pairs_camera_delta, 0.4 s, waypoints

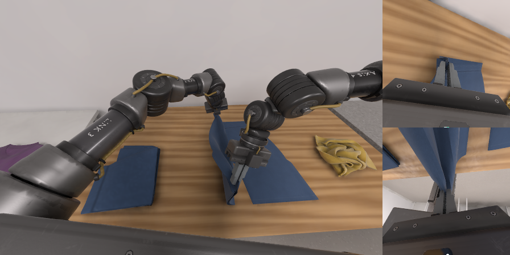R 138 162 396, -25 92 29, 96 20 18, 4. L 153 -86 746, 26 27 93, 96 -17 -22, 7. Base. Head 5 48. Camera 737, 0 -67 -74

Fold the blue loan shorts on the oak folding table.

R: position x=+40 y=-7 z=-7 rotation rx=-0.4 ry=+0.0 rz=+0.3 grip=-2 | L: position x=+20 y=-6 z=-3 rotation rx=+0.4 ry=+2.5 rz=-1.7 grip=+1 | base forward=+0 left=+0 turn_left=+0.0 | head pan=+0.1 tilt=+0.0
